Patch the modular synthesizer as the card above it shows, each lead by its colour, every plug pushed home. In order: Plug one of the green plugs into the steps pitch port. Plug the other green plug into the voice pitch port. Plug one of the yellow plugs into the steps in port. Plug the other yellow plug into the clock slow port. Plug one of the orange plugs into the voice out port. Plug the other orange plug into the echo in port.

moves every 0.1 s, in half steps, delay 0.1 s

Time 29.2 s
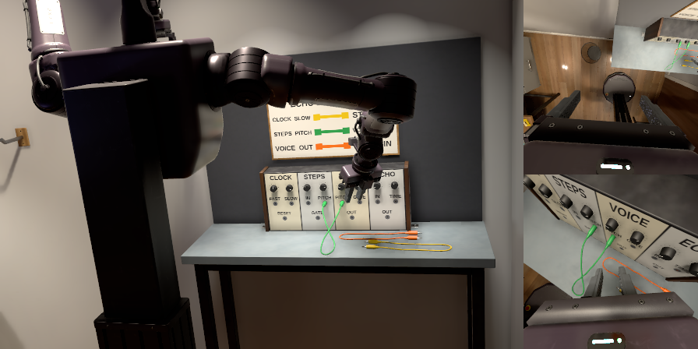C514 R552630649479584551593500538028e561543543 L419520660500600500596500473110e369457600

R516516464500464500500
R515520466500462500500
R515522469500462500500
R515522469498464499500
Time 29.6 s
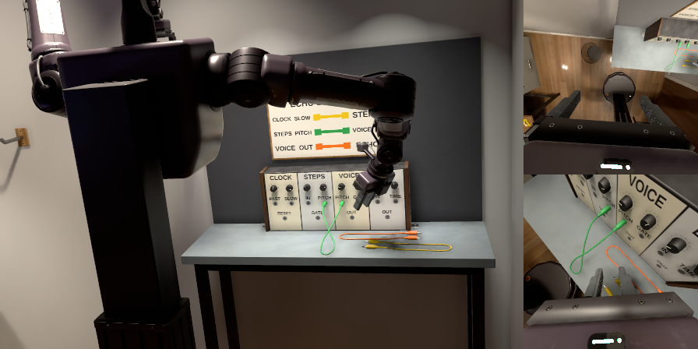C514 R556634641465583543578500562028e561543545 L419520660500600500596500473110e369457600

R513524468498464499500
R512526469501462498500e490504552
R511528471501462498500
R513530472500464500500
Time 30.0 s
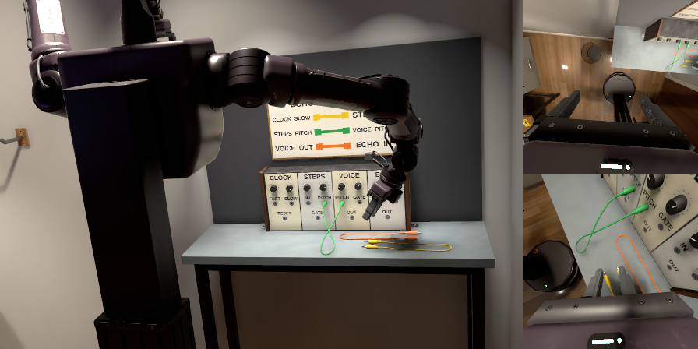C514 R560640635455584531557500582028e559544553 L419520660500600500596500473110e369457600

R509528477500468500500
R506524482500474497500
R502518487500486497500
R500510493
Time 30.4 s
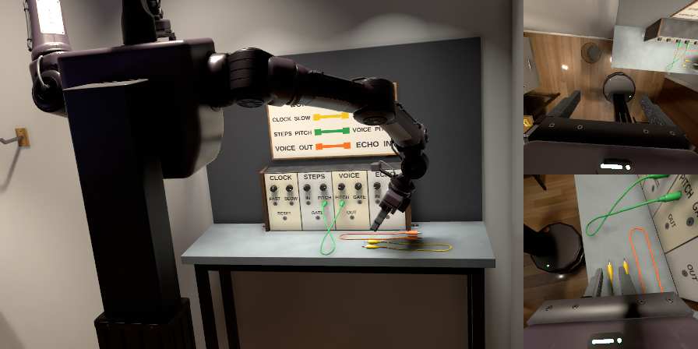C514 R563646630449584519535500593028e554547567 L419520660500600500596500473110e369457600

hold
R496500495500500500500
hold
hold
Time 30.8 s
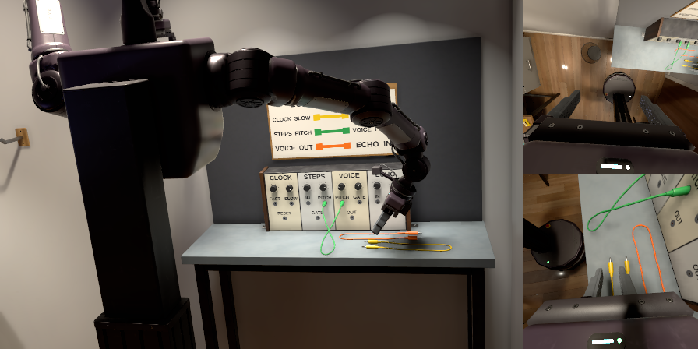C514 R563648629449584519534500594028e553548569 L419520660500600500596500473110e369457600

hold
hold
hold
hold
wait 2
